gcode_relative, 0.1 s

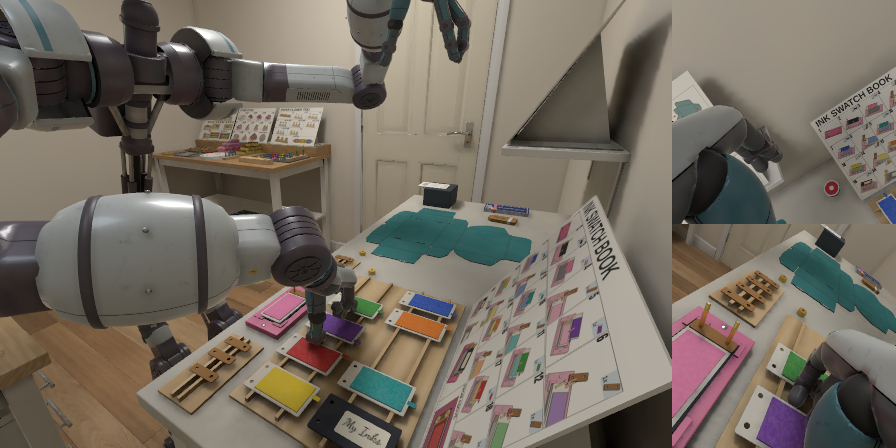R 622 -41 11, 0 0 -100, -1 100 0, 34, tips 23 21 139, 23 95 140, 8 54 93. L 659 240 496, 0 0 -100, -100 0 0, 119, tips 22 14 152, 30 -130 154, 6 -130 154. Base. Camera 906 -455 412, -51 78 -36, 84 54 -2

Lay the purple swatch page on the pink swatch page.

T1 G91 G1 X0.0 Y0.0 Z0.0 A0.0 B0.0 C0.0 S31.4
T1 M100 (thumb) 0.5 2.9 -2.6
T1 M100 (index) 0.8 -2.6 -2.9
